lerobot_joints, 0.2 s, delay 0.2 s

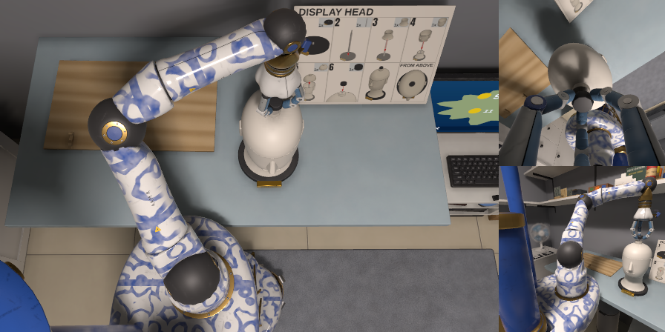R joints 146 -50 77 94 49 98 89, 433 -171 333, -1 1 -100, -92 -39 0, 27, tips 0 -20 146, 20 11 146, -19 11 146. Torso joints 572. Base. Camera -29 -116 1213, 33 0 -94, 1 -100 0
{"j1.pos": 146.1, "j2.pos": -50.0, "j3.pos": 76.8, "j4.pos": 94.1, "j5.pos": 48.5, "j6.pos": 97.9, "j7.pos": 89.2, "grip.pos": 19, "thumb_x.pos": 0.0, "thumb_y.pos": -20.0, "thumb_z.pos": 146.2, "index_x.pos": 19.7, "index_y.pos": 11.2, "index_z.pos": 145.5, "middle_x.pos": -19.0, "middle_y.pos": 10.7, "middle_z.pos": 145.8, "t1.pos": 571.9, "forward.pos": 0.0, "left.pos": 0.0, "turn_left.pos": 0.0}

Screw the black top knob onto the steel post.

{"j1.pos": 146.0, "j2.pos": -50.4, "j3.pos": 76.4, "j4.pos": 94.4, "j5.pos": 49.0, "j6.pos": 98.0, "j7.pos": 133.8, "grip.pos": 8, "thumb_x.pos": 0.0, "thumb_y.pos": -6.4, "thumb_z.pos": 140.2, "index_x.pos": 4.4, "index_y.pos": 2.0, "index_z.pos": 137.8, "middle_x.pos": -3.5, "middle_y.pos": 0.9, "middle_z.pos": 137.7, "t1.pos": 571.0, "forward.pos": -0.1, "left.pos": 0.0, "turn_left.pos": 0.0}
